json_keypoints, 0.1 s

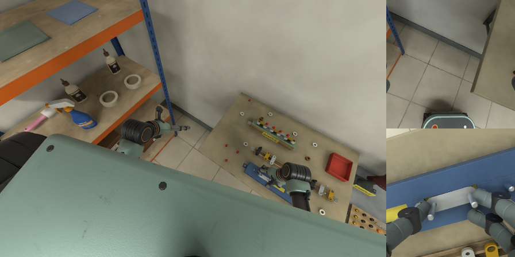R 337 -316 898, 9 2 -100, 53 84 6, 40, tips 0 -29 146, 12 31 147, -12 26 146. L 393 204 1095, 60 -17 -78, -2 -98 20, 126, tips 0 75 145, 12 -74 147, -12 -74 147. Base. Camera 112 18 1687, 44 13 -89, 29 -96 0
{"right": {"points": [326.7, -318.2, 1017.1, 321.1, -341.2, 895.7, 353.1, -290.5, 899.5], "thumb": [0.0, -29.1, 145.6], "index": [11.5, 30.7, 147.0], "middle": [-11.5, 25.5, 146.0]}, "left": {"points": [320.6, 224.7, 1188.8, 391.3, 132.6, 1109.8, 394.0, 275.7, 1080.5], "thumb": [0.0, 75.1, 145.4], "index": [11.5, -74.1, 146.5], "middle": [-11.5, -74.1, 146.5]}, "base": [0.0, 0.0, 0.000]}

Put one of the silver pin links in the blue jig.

{"right": {"points": [340.9, -318.5, 1015.7, 328.1, -335.2, 895.4, 352.3, -297.1, 896.0], "thumb": [0.0, -26.6, 145.5], "index": [11.5, 23.9, 146.0], "middle": [-11.5, 25.6, 146.8]}, "left": {"points": [321.0, 224.7, 1188.7, 391.7, 132.6, 1109.6, 394.4, 275.7, 1080.2]}}
